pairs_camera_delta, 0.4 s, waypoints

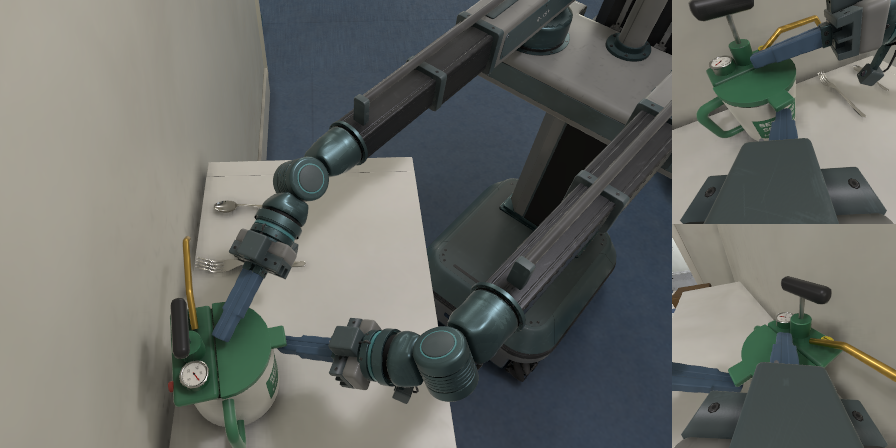R -151 144 739, -42 87 -26, -87 -30 38, 0. L -68 170 775, -82 3 57, 35 -76 54, 0. Camera 1701, 0 -58 -81

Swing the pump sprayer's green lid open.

R: position x=+0 y=+4 z=+6 rotation rx=+1.2 ry=+0.4 rz=-0.3 grip=+1 | L: position x=-1 y=+1 z=-1 rotation rx=+0.0 ry=+0.1 rz=-0.1
